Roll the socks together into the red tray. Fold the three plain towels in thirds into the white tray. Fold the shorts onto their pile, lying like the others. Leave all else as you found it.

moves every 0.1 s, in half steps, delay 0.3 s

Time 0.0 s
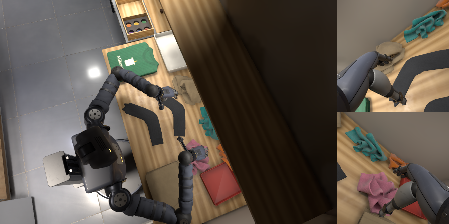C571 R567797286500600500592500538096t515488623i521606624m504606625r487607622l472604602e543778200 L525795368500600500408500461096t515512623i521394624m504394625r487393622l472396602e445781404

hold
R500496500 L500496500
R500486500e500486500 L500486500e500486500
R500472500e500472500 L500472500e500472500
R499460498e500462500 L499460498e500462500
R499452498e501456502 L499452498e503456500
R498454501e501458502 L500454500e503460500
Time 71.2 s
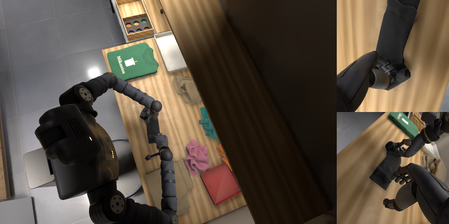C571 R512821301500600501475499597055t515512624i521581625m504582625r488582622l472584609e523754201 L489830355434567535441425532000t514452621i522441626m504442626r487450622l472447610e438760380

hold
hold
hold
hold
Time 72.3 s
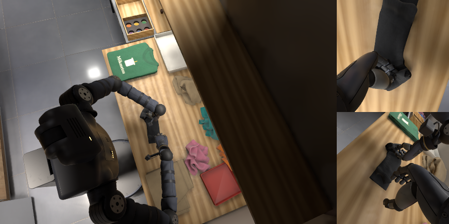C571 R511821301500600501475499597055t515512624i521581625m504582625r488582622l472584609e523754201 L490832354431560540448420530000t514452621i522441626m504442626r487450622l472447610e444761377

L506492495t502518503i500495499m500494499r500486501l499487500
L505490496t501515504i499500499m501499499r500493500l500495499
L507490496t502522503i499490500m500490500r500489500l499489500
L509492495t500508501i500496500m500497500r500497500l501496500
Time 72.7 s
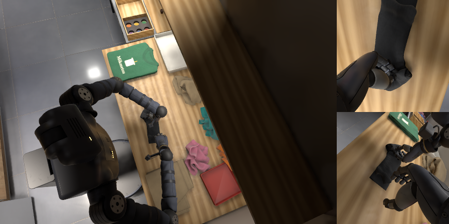C571 R511821301500600501475499597055t515512624i521581625m504582625r488582622l472584609e523754201 L492832353431558543451419531000t514453621i522441626m504441626r487446621l472444610e446761375

L512494492t500508500i500492500m500492500r500492500l500491500
L512494492t500501500i500498500m500498500r500497500l501497500
L510492494499500498500t500505500i500495500m500495500r500494500l501494500
L509492495t500502500r500497500l501497500
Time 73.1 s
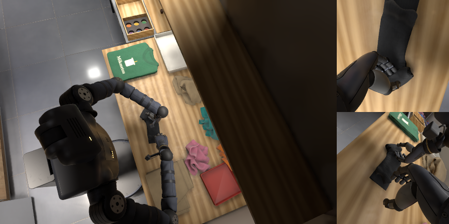C571 R511821301500600501475499597055t515512624i521581625m504582625r488582622l472584609e523754201 L493830352431558543451419531023t515473625i521435625m504434625r487435622l472433610e448761375

L506490495496500495500t500504500i500496500m500496500r500496500l500495500
L506488495495502491500i500497500m500497500
L505488496492502488500t500503500i500497500m500497500r500497500l500497500
L505490496492502488500t500502500
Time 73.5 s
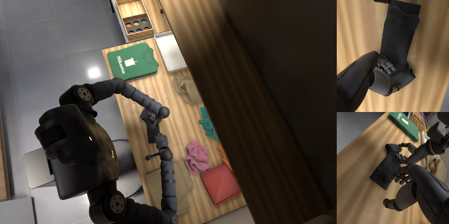C571 R512821301500600501475499597055t515512624i521581625m504582625r488582622l472584609e523754201 L495828351432559543450419532032t515477625i521429625m504429625r487429622l473427609e449761374

L502492499494502490500t500502500
L502494499496502493500
L500496500497500497500
hold
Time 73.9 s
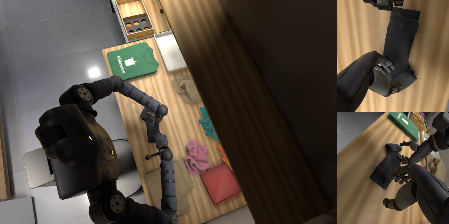C571 R511821301500600501475499597055t515512624i521581625m504582625r488582622l472584609e523754201 L497826350438567540444426536039t515480625i521426625m504426625r487426622l473424609e447760377

hold
hold
R507496499 L500498500497502497500
R517492498500498500500 L498494501495502491500i500499500m500499500r500499500l500499500
R527488498 L496488501491504487500
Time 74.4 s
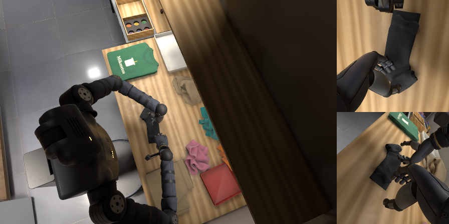C571 R512821301500600501475499597055t515512624i521581625m504582625r488582622l472584609e523754201 L497826350439569539442428538040t515481625i521426625m504426625r487425622l473424609e445760378

R536486498500498500500 L494484502487506482500t500501500
R541484496 L493482504484506479500
R546484495500498500500 L490484506483506478500
R546484495 L490484506482508476500
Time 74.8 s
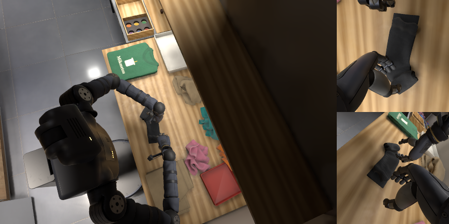C571 R515819301500600501474499596055t515512624i521581625m504582625r488582622l472584609e525752201 L497824350444574538439433541040t515481625i521425625m504425625r487425622l473423610e442759380

R544484496500498500500 L488488508480508477500l500499500
R540486497500496500500 L488492508480506477500
R540488497 L488496508480506477500
R537490497500498500500 L485498508480506477500
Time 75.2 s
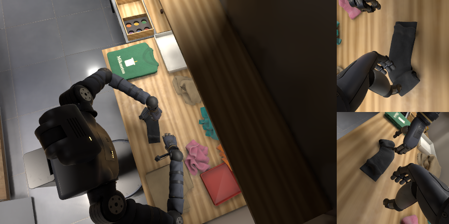C571 R525816300500600501472499596055t515512624i521581625m504582625r488582622l472584609e528748201 L496821351462588529431452554041t515481625i521425625m504425625r487425622l473423609e431756386

R537490497 L484498509480506477500
R537490497499498498500 L482498510480506477500
R534492497e512486508 L482500513480506477500
R533492498500498500500 L481500514479506479500
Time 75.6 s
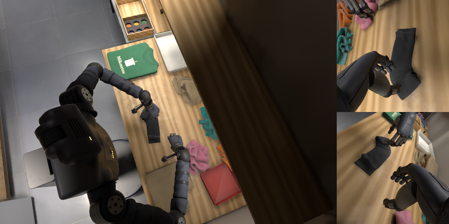C571 R534813300500600501470499595055t515512624i521581625m504582625r488582622l472584609e530745202 L493820352479596517427473562041t515482625i521425625m504425625r487425622l472422610e418751391

R533492498 L479500516479506479500
R528494499500498500500 L479502516480506480500
R524496497500498500500 L481504514483504483500
R517498498 L485502510485502486500
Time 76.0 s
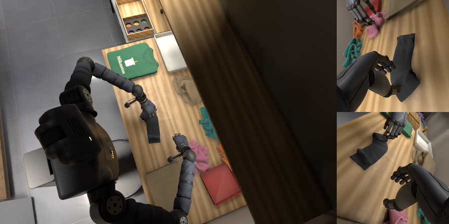C571 R541811299500600500469500595055t515512624i521581625m504582625r488582622l472584609e532743203 L490820354496600503427495568041t515482625i521425625m504425625r487425622l472422610e408744395

R511498498 L490502506491502489500
R507498499
L498500501
hold
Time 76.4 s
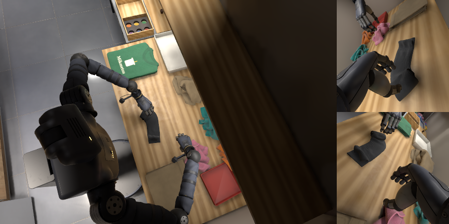C571 R546811299500600501468499595055t515512624i521581625m504582625r488582622l472584609e533742204 L487821356508599491429512570041t515482625i521425625m504425625r487425622l472422610e401738397

hold
L497504503500494500500
L494510505500486500500t500499500l500501500
L492518509500480500500
L491524511499476498500i500501500r501501500l500502500
